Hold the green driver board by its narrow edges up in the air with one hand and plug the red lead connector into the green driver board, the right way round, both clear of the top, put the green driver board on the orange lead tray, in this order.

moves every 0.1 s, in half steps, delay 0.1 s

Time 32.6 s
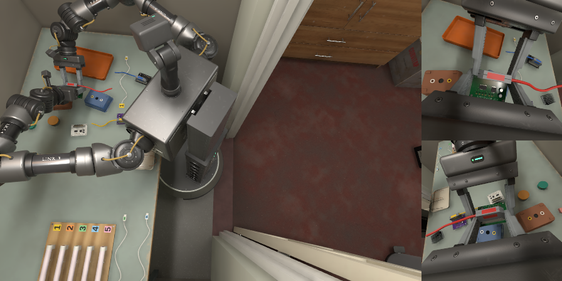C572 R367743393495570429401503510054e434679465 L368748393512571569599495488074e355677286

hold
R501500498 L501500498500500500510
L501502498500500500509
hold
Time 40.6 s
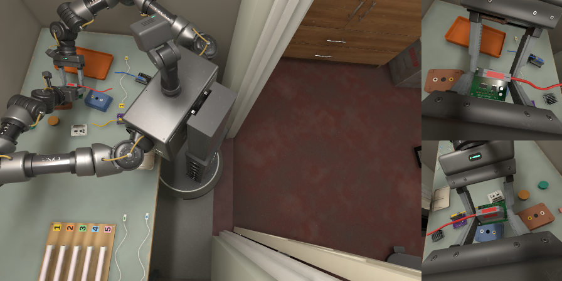C572 R367743394496571429400503509065e434678465 L368748392510572569599498489074e356677286

R511450542504502498500
R522438544511506493504 L501500503
R539426540520510487500 L499500506
R557418530533516478509 L496504518498498499500
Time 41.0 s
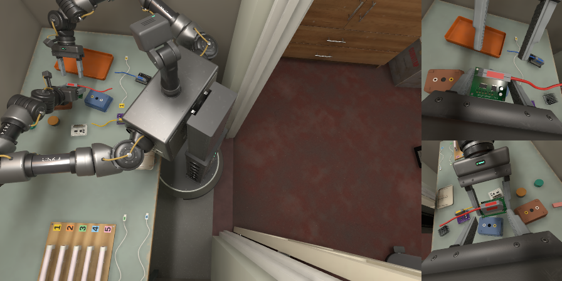C572 R369735401496573431401504511065e438672467 L368748393510572569599497489074e356677286

R575410523541520471500 L490510536496498500500
R583408518548522468504 L482516559493496500500
R582412516548522468500 L473522582492494502500
R570428513540518473500 L469526596489492503500
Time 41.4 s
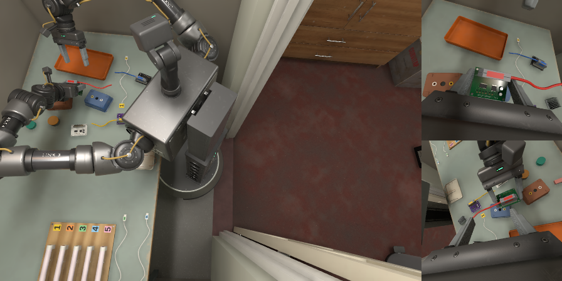C572 R381718406501587451405516525078e446651461 L366750399509574567599497490074e354677294

R550448510529514480500 L467530602489492503500
R529470506517508487500 L466528604489492503500e511502622
L465528606490492501500
R504498500502500497503 L466528604490492501500
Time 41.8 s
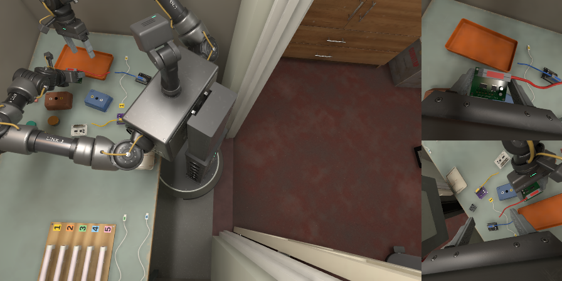C572 R392707408510595470411522539078e452637448 L359756420505579561600497495074e355678322

L466530601489492503500
L467528602489492503500
L466528604489492503500
L470532594490492501500
